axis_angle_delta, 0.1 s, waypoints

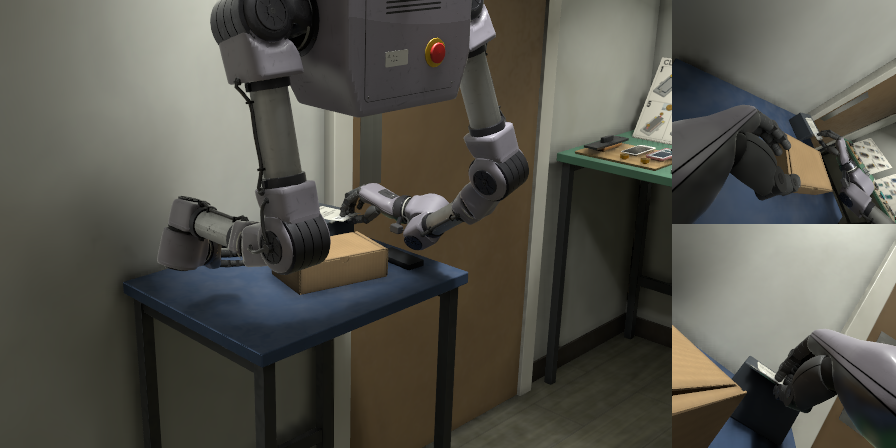R 435 -339 79, 75 18 -64, 62 15 77, 3, tips 15 40 123, 21 57 125, 5 58 125, -11 55 122, -29 54 109. L 311 28 141, -24 -96 -17, -95 20 26, 36, tips 15 -21 125, 23 -72 126, 5 -72 125, -13 -72 122, -33 -72 110. Base. Camera -1146 1102 796, 71 -63 -33, -66 -75 0

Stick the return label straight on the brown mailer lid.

right position: 1.1 0.3 3.1; rotation: -0.39 0.91 -0.12 0.6; gripper: 0.0; thumb: 0.1 0.9 -0.3; index: 0.0 -0.6 -0.2; middle: 0.0 -0.4 -0.1; ring: 0.0 -0.1 0.0; little: 0.0 0.1 0.0
left position: 0.1 -0.1 0.0; rotation: -0.41 -0.85 0.34 0.7; gripper: 3.6; thumb: 0.0 0.0 0.0; index: 0.0 -0.1 -0.1; ring: 0.0 0.1 0.0; little: 0.0 0.0 0.0
base: 0.0 0.0 0.0
